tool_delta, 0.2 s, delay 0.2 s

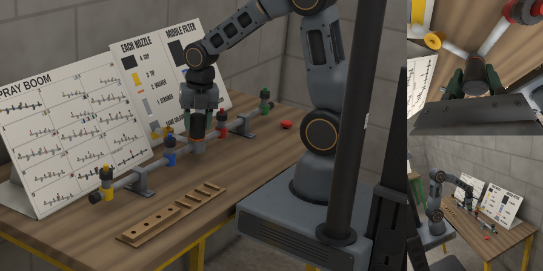R 21 692 1632, -1 100 0, 99 1 14, 43. Base. Camera 798, 2 41 91, 100 -5 0

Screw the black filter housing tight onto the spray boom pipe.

R499500499499500611490 B500500500
